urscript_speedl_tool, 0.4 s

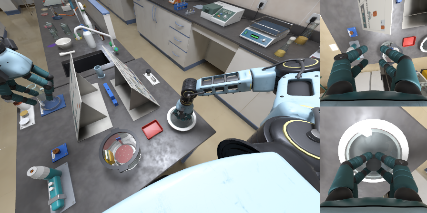R 124 587 352, 0 100 0, 89 0 -45, 4, tips 19 -10 129, 19 11 130, -19 12 130, -19 -12 130. L -355 272 237, 0 100 0, 92 0 39, 26, tips 19 21 131, 19 -21 131, -19 -21 131, -19 21 131. Base. Camera 1543, 0 82 58, 100 0 0

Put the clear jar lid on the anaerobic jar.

speedl(in_tool([-0.127, -0.081, -0.163, 0.01, 0.00, -0.84]), a=5) # right
rq_move(255) # right
set_thumb([0.000, 0.010, -0.007]) # right
set_index([0.000, -0.014, -0.011]) # right
set_middle([0.000, -0.013, -0.012]) # right
set_ring([0.000, 0.012, -0.012]) # right
speedl(in_tool([0.000, 0.000, 0.000, 0.00, 0.00, 0.00]), a=5) # left
rq_move(197) # left
set_thumb([0.000, 0.000, 0.000]) # left
set_index([0.000, 0.000, 0.000]) # left
set_middle([0.000, 0.000, 0.000]) # left
set_ring([0.000, 0.000, 0.000]) # left
set_base([0.000, 0.000, 0.000])
